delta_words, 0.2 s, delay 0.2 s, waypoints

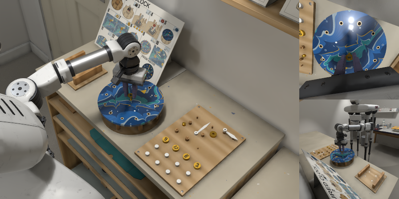R -57 931 938, 0 100 0, -96 0 29, 20. Base. Camera 1020, 1 72 70, 100 -2 0

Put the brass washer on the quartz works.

R down 11 close 9 B500500500
